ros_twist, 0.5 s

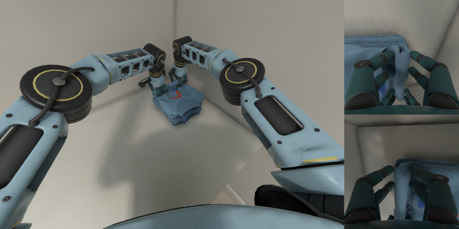R 702 -139 874, 28 2 -96, -83 -49 -26, 27, tips 18 -22 131, 19 21 131, -19 23 131, -19 -22 131. L 637 -17 874, 29 1 -96, 83 49 26, 28, tips 19 22 131, 19 -22 131, -19 -22 131, -19 22 131. Base. Camera 131 -13 1277, 63 -10 -77, -16 -99 0

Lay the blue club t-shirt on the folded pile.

right_twist: {linear: {x: 0.018, y: 0.008, z: 0.014}, angular: {x: 0.07, y: -0.12, z: 0.01}}
right_gripper: {position: 0.042}
right_thumb: {thumb_x: 0.000, thumb_y: -0.013, thumb_z: 0.001}
right_index: {index_x: 0.000, index_y: 0.011, index_z: 0.001}
right_middle: {middle_x: 0.000, middle_y: 0.019, middle_z: 0.000}
right_ring: {ring_x: 0.000, ring_y: -0.012, ring_z: 0.000}
left_twist: {linear: {x: 0.018, y: 0.009, z: 0.015}, angular: {x: 0.07, y: -0.13, z: 0.03}}
left_gripper: {position: 0.046}
left_thumb: {thumb_x: 0.000, thumb_y: 0.014, thumb_z: 0.001}
left_index: {index_x: 0.000, index_y: -0.015, index_z: 0.000}
left_middle: {middle_x: 0.000, middle_y: -0.012, middle_z: 0.000}
left_ring: {ring_x: 0.000, ring_y: 0.012, ring_z: 0.000}
cmd_vel: {linear: {x: 0.000, y: 0.000}, angular: {z: 0.000}}
